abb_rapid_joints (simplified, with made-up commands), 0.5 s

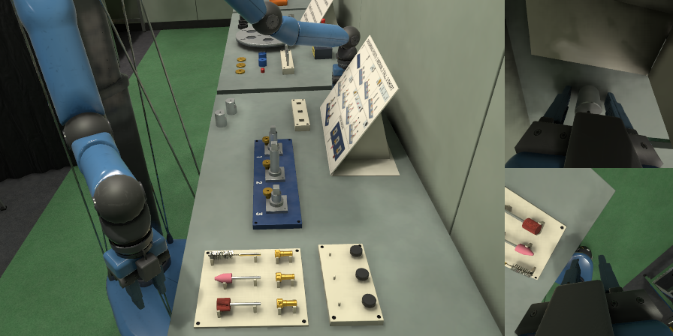R joints 30 10 93 0 -104 -15, 443 -426 90, 0 0 -100, -26 -97 0, 36. L joints 52 35 42 0 -77 -115, 415 641 17, 0 0 -100, -89 -46 0, 64. Torso joints 809. Base. Camera 893 -735 707, -45 68 -57, 85 52 -5
T_ROB_R: MoveAbsJ [30.2,10.5,93.4,0.3,-103.8,-15.4], v10, fine, tool0;
T_ROB_R: g_MoveTo 36.0;
T_ROB_L: MoveAbsJ [51.9,35.4,41.6,0.3,-76.9,-114.7], v10, fine, tool0;
T_ROB_L: g_MoveTo 64.5;
Set_torso [809.0];
Set_base [0.0,0.0,0.0];

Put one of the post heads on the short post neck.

T_ROB_L: MoveAbsJ [51.9,35.2,41.9,0.3,-77.1,-114.7], v10, fine, tool0;
T_ROB_L: g_MoveTo 26.4;
